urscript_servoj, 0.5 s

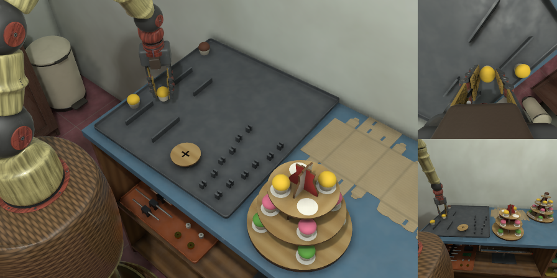R joints -12 23 29 100 0 28 146, 548 107 868, 0 0 -100, -71 70 0, 40. Torso joints 248. Base. Camera -144 -846 1899, 45 50 -74, 68 -73 -7
servoj([-0.2008, 0.3949, 0.5095, 1.7368, -0.0020, 0.4925, 2.5512])
rq_move(178)
set_torso([0.248])
set_base([0.000, 0.000, 0.0000])

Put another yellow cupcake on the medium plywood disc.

servoj([0.0272, 0.2998, 0.5008, 1.8028, -0.0078, 0.5376, 2.2868])
set_base([0.000, 0.000, 0.0002])
